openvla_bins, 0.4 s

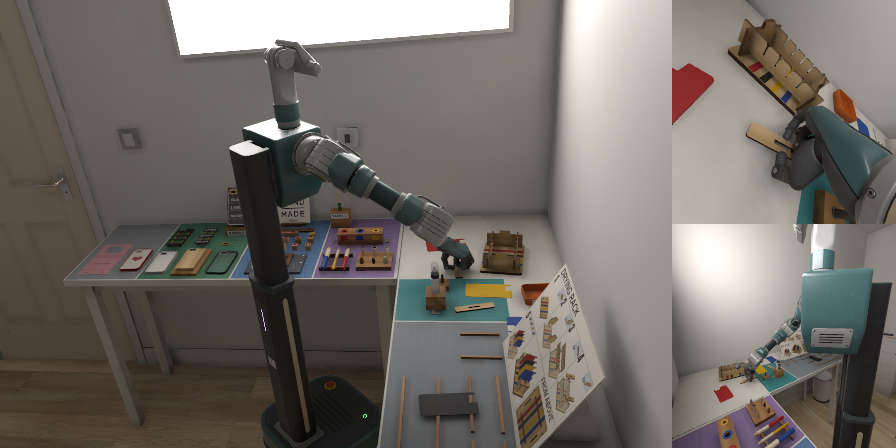R 415 158 2024, 12 88 45, 98 -4 -19, 9, tips 18 29 107, 19 63 108, 7 44 66, -9 40 59, -21 40 53. Base. Camera 1115, -11 -88 -46

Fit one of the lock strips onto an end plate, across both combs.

128 127 127 128 128 128 0 128 128 128 128 128 128 128 129 126 127 129 128 128 129 126 128 128 128
